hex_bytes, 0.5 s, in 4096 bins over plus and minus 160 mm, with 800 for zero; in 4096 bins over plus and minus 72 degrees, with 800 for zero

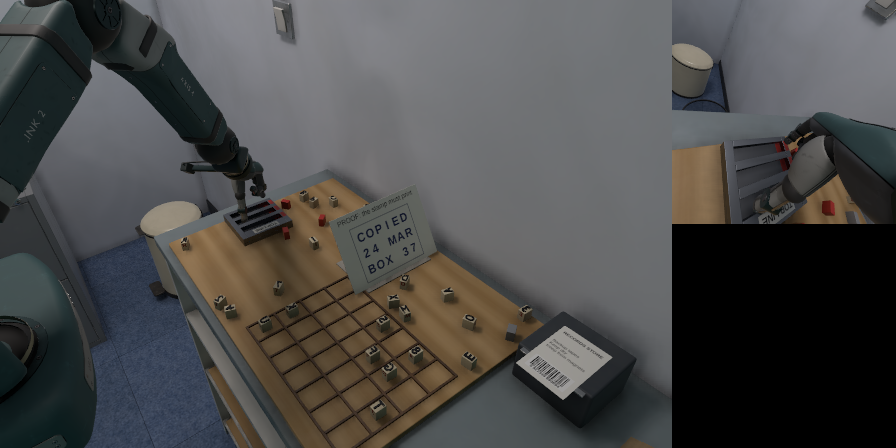R -226 590 921, 0 100 -1, 28 0 96, 58, tips 15 -3 125, 15 97 126, 6 43 75. Base. Camera 655, -4 58 81, 100 6 0

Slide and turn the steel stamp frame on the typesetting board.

7FE81094780080080063D800800800800800800800800800800800800
